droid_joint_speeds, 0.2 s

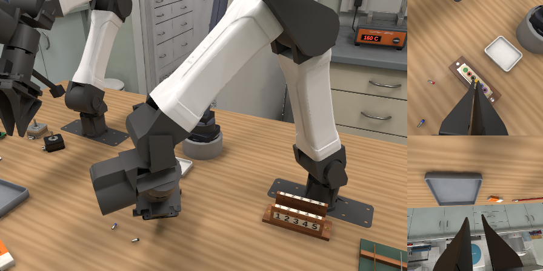R joints 6 -38 136 42 82 -12, 292 -260 128, 63 21 -75, -35 94 -3, 21. L joints 39 20 113 53 50 76, 206 0 57, -47 -46 -76, -65 76 -5, 4. Camera 640 344 457, -77 -41 -50, -47 88 0

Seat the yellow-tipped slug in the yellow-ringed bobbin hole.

[0.00, 0.00, 0.00, 0.00, 0.00, 0.00, 0.72, 0.00, 0.22, 0.00, 0.03, -0.05, 0.00, 0.96]
